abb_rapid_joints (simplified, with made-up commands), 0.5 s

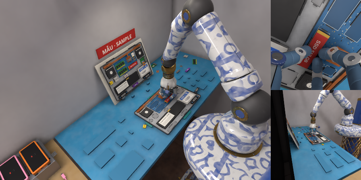R joints 17 43 -4 111 7 26 -26, 461 -150 32, -1 0 -100, 100 0 -1, 12, tips 0 -17 147, 10 8 145, -9 8 145. Torso joints 579. Base. Camera 40 474 775, 56 -49 -67, -73 -67 -12
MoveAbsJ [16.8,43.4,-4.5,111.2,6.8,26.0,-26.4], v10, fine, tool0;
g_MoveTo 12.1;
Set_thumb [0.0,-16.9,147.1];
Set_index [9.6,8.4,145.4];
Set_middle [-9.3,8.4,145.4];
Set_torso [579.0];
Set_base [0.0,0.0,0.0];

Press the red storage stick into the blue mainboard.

MoveAbsJ [17.3,45.2,-3.9,110.9,7.0,24.0,-26.7], v20, fine, tool0;
g_MoveTo 0.0;
Set_thumb [0.0,-11.2,144.8];
Set_index [7.7,4.4,143.3];
Set_middle [-7.1,4.6,143.6];
